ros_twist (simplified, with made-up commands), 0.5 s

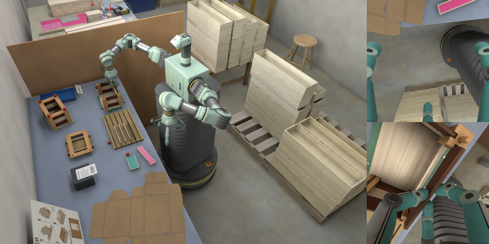R 375 -447 137, -7 1 -100, -98 18 7, 14, tips 0 -7 145, 17 9 147, -17 9 147. L 382 353 320, 0 0 -100, 24 -97 0, 142, tips 0 82 147, 71 -41 147, -71 -41 147. Base. Camera 911 1228 1444, -40 -57 -72, -82 58 0

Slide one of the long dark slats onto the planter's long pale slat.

right_twist: {linear: {x: 0.000, y: 0.000, z: -0.088}, angular: {x: 0.00, y: 0.00, z: 0.00}}
right_gripper: {position: 0.000}
right_thumb: {thumb_x: 0.000, thumb_y: 0.000, thumb_z: 0.000}
right_index: {index_x: 0.000, index_y: 0.000, index_z: 0.000}
right_middle: {middle_x: 0.000, middle_y: 0.000, middle_z: 0.000}
left_twist: {linear: {x: 0.000, y: 0.000, z: 0.000}, angular: {x: 0.00, y: 0.00, z: 0.00}}
left_gripper: {position: 0.142}
left_thumb: {thumb_x: 0.000, thumb_y: 0.000, thumb_z: 0.000}
left_index: {index_x: 0.000, index_y: 0.000, index_z: 0.000}
left_middle: {middle_x: 0.000, middle_y: 0.000, middle_z: 0.000}
cmd_vel: {linear: {x: 0.000, y: 0.000}, angular: {z: 0.000}}
